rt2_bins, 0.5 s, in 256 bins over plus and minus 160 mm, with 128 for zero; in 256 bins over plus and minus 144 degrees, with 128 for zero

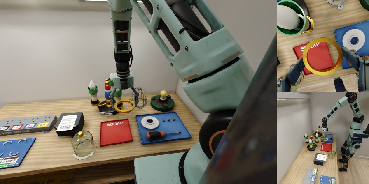R 495 173 151, 1 0 -100, 2 -100 0, 112. Base. Camera -87 187 580, 85 -13 -51, -14 -99 2

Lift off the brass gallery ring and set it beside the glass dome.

0 83 216 128 128 128 128 58 128 128 128
